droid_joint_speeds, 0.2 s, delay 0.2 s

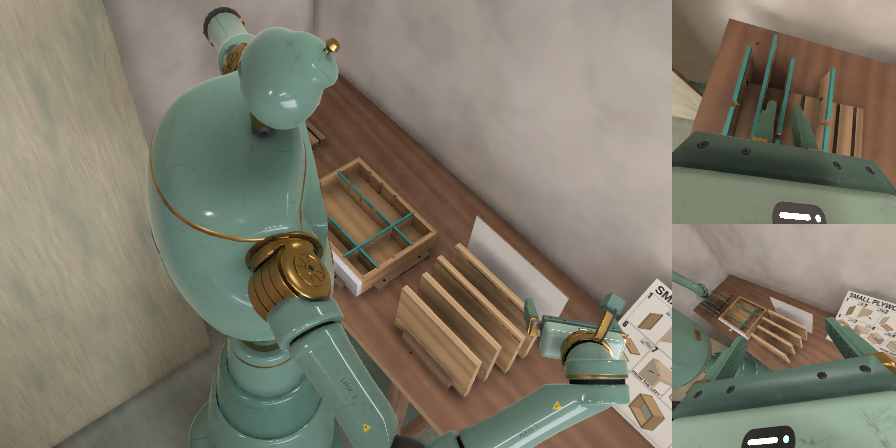R joints 54 69 -27 92 -88 99 -78, 458 -333 570, 28 79 -55, 94 -34 -1, 110. L joints -31 71 -31 96 51 -83 5, 59 605 91, -31 57 -76, 88 47 -1, 22. Torso joints 529. Base. Camera -49 -840 1566, 14 59 -80, 98 -18 4

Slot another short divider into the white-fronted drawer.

[0.00, 0.00, 0.00, 0.00, 0.00, 0.00, 0.00, 0.00, 0.13, -0.18, -0.04, -0.21, -0.09, 0.03, -0.14, 0.80, 0.000, 0.000, 0.000, 0.00]
